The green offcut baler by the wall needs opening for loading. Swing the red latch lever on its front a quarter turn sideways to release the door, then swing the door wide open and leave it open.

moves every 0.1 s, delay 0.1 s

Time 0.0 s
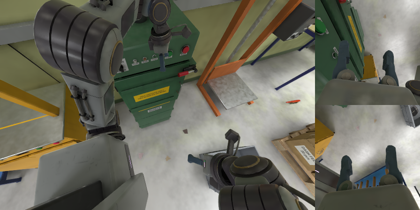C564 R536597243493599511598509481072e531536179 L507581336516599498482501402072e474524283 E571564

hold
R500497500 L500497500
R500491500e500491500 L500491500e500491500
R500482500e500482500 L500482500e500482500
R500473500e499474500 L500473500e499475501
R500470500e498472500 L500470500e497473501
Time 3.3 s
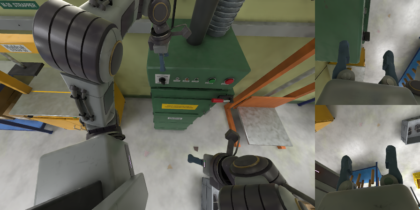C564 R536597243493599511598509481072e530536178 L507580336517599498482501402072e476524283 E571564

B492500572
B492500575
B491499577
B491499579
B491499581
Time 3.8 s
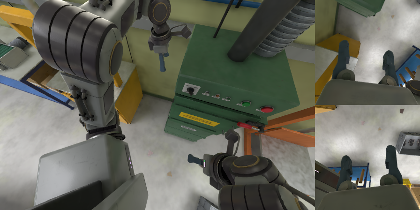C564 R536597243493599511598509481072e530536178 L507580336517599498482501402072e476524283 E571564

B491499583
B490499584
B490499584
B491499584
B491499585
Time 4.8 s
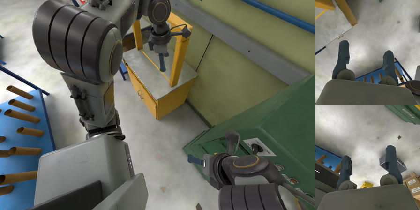C564 R536597243493599511598509481072e530536178 L507580336517599498482501402072e476524283 E571564

B491499579
B491499577
B492500575
B492500572
B492499568
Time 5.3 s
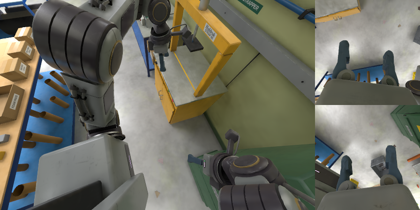C564 R536597243493599511598509481072e530536178 L507580336517599498482501402072e476524283 E571564

B493499565
B493499562
B494500558
B494500554
B494500550
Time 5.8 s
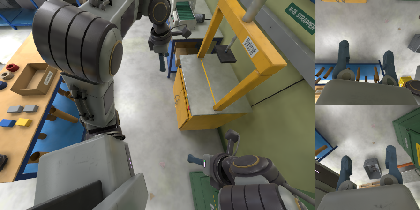C564 R536597243493599511598509481072e530536178 L507581336517599498482501402072e475524283 E571564

B495500546
B495499541
B496499536
B497500531
B497500526
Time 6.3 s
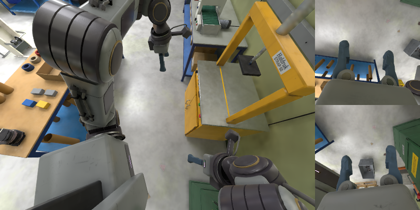C564 R536597243493599511598509481072e530536179 L507581336517599498482501402072e475524283 E571564

B497500521
B498500516
B499500510
B500500505
hold
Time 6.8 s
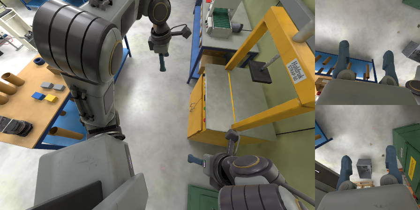C564 R536597243493599511598509481072e531536179 L507580336517599498482501402072e474524283 E571564

hold
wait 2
E495500
E480500
E459500
E434499
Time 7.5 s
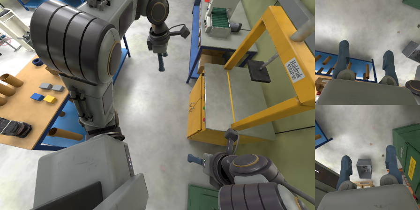C564 R536597244493599511598509484072e532536180 L504580336516599499485501401072e472524282 E569564

E409499
E386499
E366499
E350498
E337498
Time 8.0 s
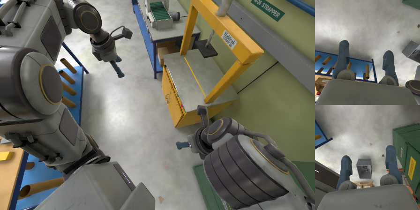C564 R526597260488599506594509533072e553536202 L453581326515599507534501406072e452524263 E540564

E328498
E322499
E322499
E326498
E335498
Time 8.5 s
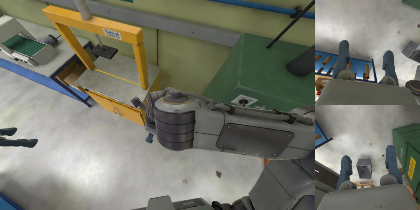C564 R492597270488599494529509595072e555536257 L397581250503599516596501472072e446525212 E487564

E347498
E364499
E383499
E406499
E431499
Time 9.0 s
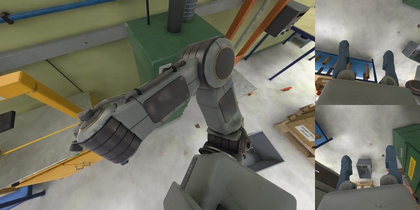C563 R467597252496599487450509586072e519536290 L416581169491599514586501551072e478525179 E440563

E457500
hold
hold
hold
hold
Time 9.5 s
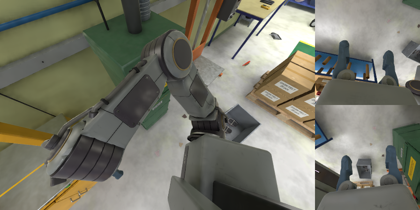C563 R463597244500599487431509571072e504536293 L434581150487599511571501570072e491525175 E426563

hold
hold
R504505510502497499460
R509510521505494497460
R514516534508490495460
R518519543509487494460
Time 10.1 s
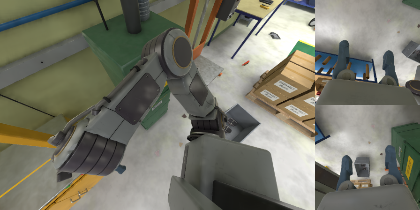C563 R464599248502600490428508568067e504536294 L434581150487599511571501571072e492525175 E425563

R521523551510484493460
R524525555511483492460
R525526557512482491460
R525527557512482491463
R525527557511481491500
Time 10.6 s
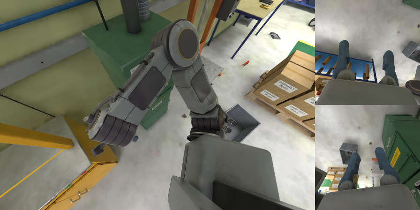C563 R474609270513599507414507550030e508536301 L434581150487599511571501571072e492525175 E425563

R525526557511481491500e508498507
R525526556511481490500e507498505
R525526555510481490500
R525525555510481490500
R525525554509480490500
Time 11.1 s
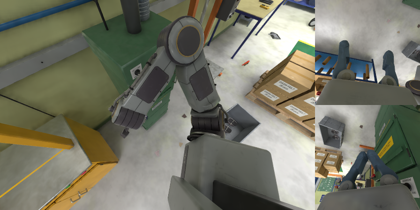C563 R484621295522594527405514526000e511536305 L434581150487599511571501571072e491525175 E425563

R524525553509480490500
R524525552509480490500
R524524551508480490500
R524524550508480489500e493510507
R524523549508480489500e492510506
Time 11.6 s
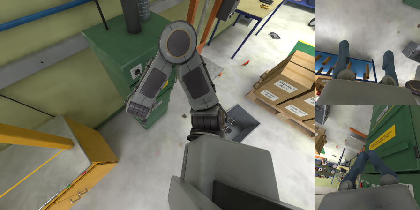C563 R495632317525586545404527500000e511540311 L434581150487599511571501571072e492525175 E425563

R524523547507480489500
R524522546507480489500
R523521545507480489500
R522520544507480489500
R522520543506480489500
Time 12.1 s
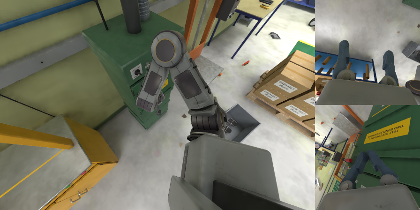C563 R505642338523577560414544476000e507546315 L434581150487599511571501571072e492525175 E425563

R523519542506480489500
R523518540506480489500
R522517539506480489500e506522521
R521516537505480489500e511521521
R521514536505480489500e514519520
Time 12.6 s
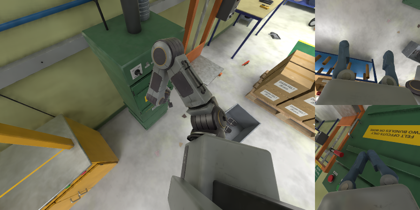C563 R515651355516568571432560458000e507556323 L434581150487599511571501571072e492525175 E425563

R520513535505480489500
R520511534505480489500
R519510532505480489500
R519509530505480489500
R519507529505480488500
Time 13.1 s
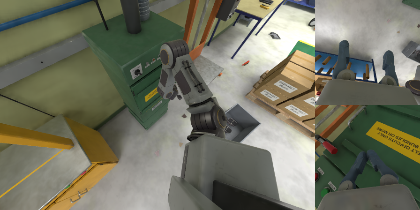C563 R523656370505562579458573446000e514562331 L434581150487599511571501571072e492525175 E425563

R518505528505480488500
R518502527505479489500
R517500525505479489500
R516497524505480489500
R514496522504480489500
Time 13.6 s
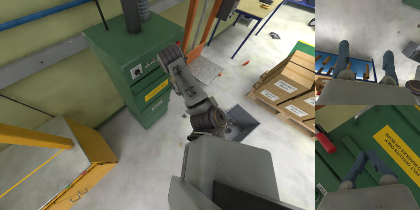C563 R532658381491556582489582443000e511568332 L434581150487599511571501571072e492525175 E425563

R514495521504480489500
R513494519504480489500
R513492518504480489500
R513490517504480489500
R513488517503480489500
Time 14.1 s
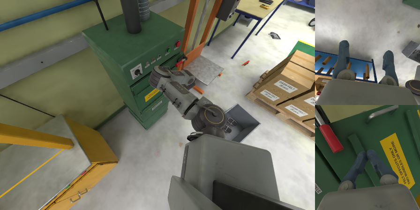C563 R538655390476553581520584450000e502590328 L434581150487599511571501571072e492525175 E425563

R512487515503481490500
R511487513503483491500
R509489510503486492500
R507491508502489494500
R504494505
